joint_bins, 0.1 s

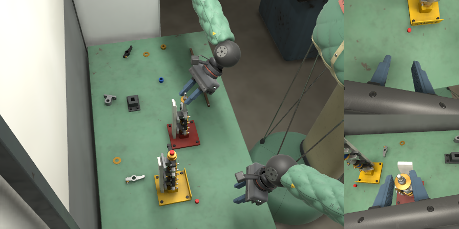R joints 85 34 -112 128 22 -74 -82, 658 -4 1014, 69 18 -70, 25 -97 0, 31. L joints 99 74 -134 133 43 -47 -123, 564 349 940, 39 -15 -91, -35 -94 0, 40. Torso joints 822. Base. Camera 856 728 1981, -12 -56 -82, -98 20 0

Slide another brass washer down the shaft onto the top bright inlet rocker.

125 128 127 126 124 129 128 55 128 128 128 128 128 128 128 93 128 128 128 128
